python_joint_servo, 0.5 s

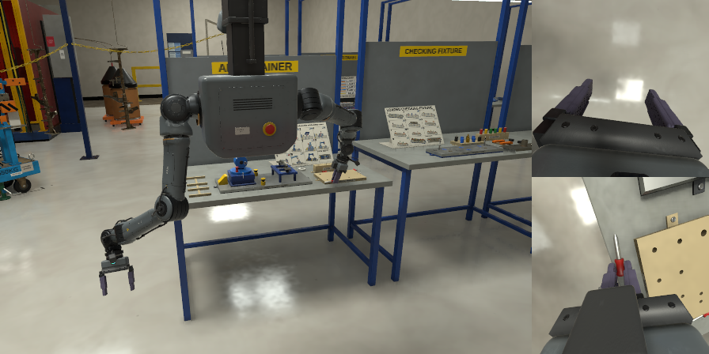R joints 55 61 -75 44 -57 14 -12, 500 -611 799, 24 17 -96, 97 -11 22, 16. L joints -17 4 43 74 4 -84 -54, 73 530 595, -42 -4 -91, 9 99 -8, 94. Torso joints 449. Base. Camera -1269 287 1456, 92 -25 -31, -27 -96 -2
right.servo_j([0.957, 1.058, -1.315, 0.762, -0.988, 0.249, -0.216])
right.gripper.move(0.016)
left.servo_j([-0.305, 0.077, 0.750, 1.290, 0.073, -1.463, -0.943])
left.gripper.move(0.094)
torso.move(0.449)
base.move(0.000, 0.000, 0.000)

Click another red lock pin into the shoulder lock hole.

right.servo_j([0.658, 1.268, -1.003, 1.489, -0.678, -0.330, 0.267])
right.gripper.move(0.000)
left.servo_j([-0.304, 0.078, 0.749, 1.283, 0.073, -1.458, -0.942])
torso.move(0.451)
